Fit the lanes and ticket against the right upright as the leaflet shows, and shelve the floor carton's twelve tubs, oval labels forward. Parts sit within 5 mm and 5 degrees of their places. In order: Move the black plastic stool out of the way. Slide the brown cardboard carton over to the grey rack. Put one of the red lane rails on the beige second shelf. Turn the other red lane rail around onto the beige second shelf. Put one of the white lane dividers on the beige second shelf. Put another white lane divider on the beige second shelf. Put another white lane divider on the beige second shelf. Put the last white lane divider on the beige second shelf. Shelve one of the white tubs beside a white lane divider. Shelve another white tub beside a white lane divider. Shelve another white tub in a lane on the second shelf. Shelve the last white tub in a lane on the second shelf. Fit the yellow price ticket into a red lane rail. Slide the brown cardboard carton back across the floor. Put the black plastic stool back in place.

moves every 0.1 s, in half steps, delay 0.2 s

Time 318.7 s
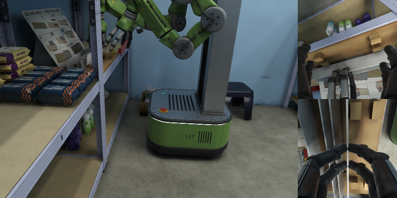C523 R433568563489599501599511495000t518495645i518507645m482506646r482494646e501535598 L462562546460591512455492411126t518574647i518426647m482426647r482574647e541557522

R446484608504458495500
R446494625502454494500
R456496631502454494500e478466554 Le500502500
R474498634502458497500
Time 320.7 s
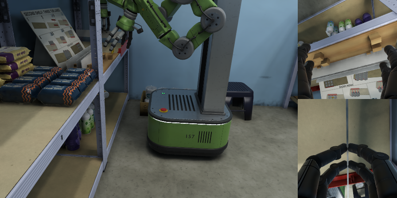C523 R421564695501600499525501597000t519495645i518507645m482506646r482494646e485515657 L462562546460591512455491411126t518574647i518426647m482426647r482574647e541557522

R496504550503484502500
R496500522503492502500
hold
hold
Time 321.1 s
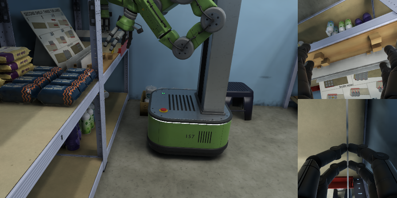C523 R420566713501600499507501600000t519495645i518507645m482506646r482494646e481508668 L462562546460591512455491411126t518574647i518426647m482426647r482574647e541557522

hold
R501496498
hold
R504498498500498500500
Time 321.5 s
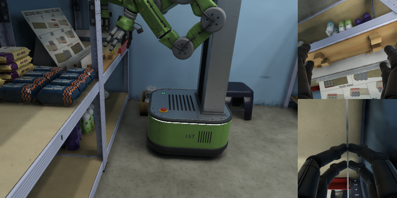C523 R419567714500600500506500600000t519495645i518507645m482506646r482494646e481508668 L462562546460591512455491411126t518574647i518426647m482426647r482574647e541557522

R508498496501498498500
R510500497501498498500e501510498
R507506498e497516500
R500508500e495514504
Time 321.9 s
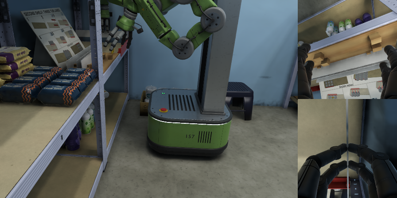C523 R420567714501600500505500600000t519495645i518507645m482506646r482494646e481508668 L462562546460591512455491411126t518574647i518426647m482426647r482574647e541557522

R494506498e490506503 Le497498500
R494506498500500500500i500464474m500464475r500536473e490502503 Le500496500
R498510499e496508502 Le500496500
R500518500500500503500
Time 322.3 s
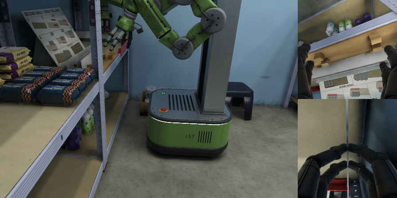C523 R420569714501600500504500600000t519495645i518507645m482506646r482494646e481511668 L462562546460591512455491411126t518574647i518426647m482426647r482574647e541557522

R503524500
R506522499502500504500
R506516499
R503510500
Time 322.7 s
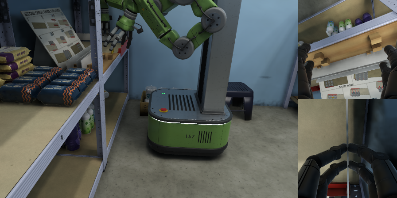C523 R420573714501600500504500600000t519495645i518507645m482506646r482494645e481514668 L462562546460591512455491411126t518574647i518426647m482426647r482574647e541557522

hold
R501498498
hold
hold
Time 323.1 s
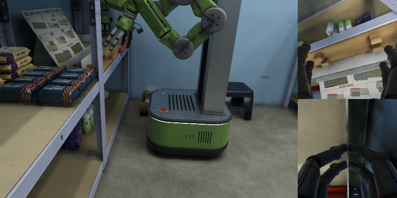C523 R420575714499600501504499600000t519495645i518507645m482506646r482494645e482517668 L462562546460591512455491411126t518574647i518426647m482426647r482574647e541557522

hold
hold
R501496496
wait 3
Rt500513493i500480489m500480490r500520489
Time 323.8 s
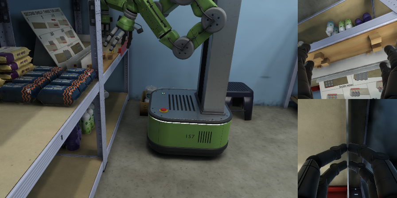C523 R420575714499600501504499600000t519495645i518507645m482506646r482494645e482517667 L462562546460591512455491411126t518574647i518426647m482426647r482574647e541557522

Rt500501500i500499500m500499500r500501500
Rt500499500i500501500m500501500r500499500
Rt500499500i500501500m500501500r500499500
Rt500498499i500501499m500501499r500499499
Rt500498499i500502499m500502499r500498499
hold
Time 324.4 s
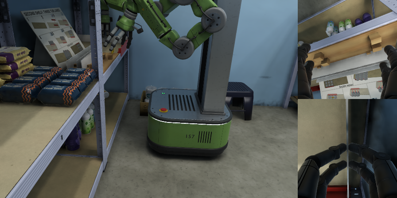C523 R420575714499600501504499600001t519492646i518509646m482509646r482492646e482517667 L462562546460591512455491411126t518574647i518426647m482426647r482574647e541557522

Ri500501500
R502478497499500502500t500499501m500501501r500498501
R503444492499502504500t500498501i500501501m500501501
R507434472500510510500t500498501m500501501r500498501
